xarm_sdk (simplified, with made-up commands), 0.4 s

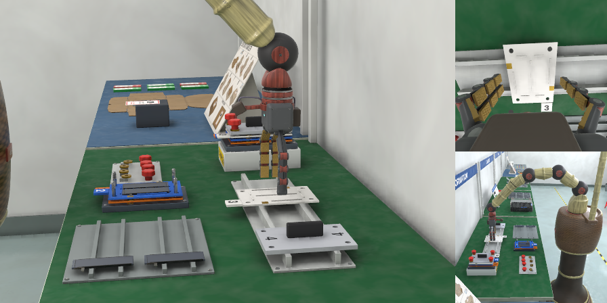R 753 -43 851, -2 1 -100, -1 -100 -1, 128. Base. Camera 469 -1563 1277, 12 97 -22, 99 -12 -2
arm.set_servo_cartesian([752.7, -43.5, 851.1, -179.7, 1.3, -0.5])
arm.set_gripper_position(822)
base.move(0.0, 0.0, 0.0)

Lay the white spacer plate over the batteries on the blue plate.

arm.set_servo_cartesian([752.6, -42.5, 845.5, -179.7, 0.6, -0.5])
base.move(0.1, 0.0, 0.0)
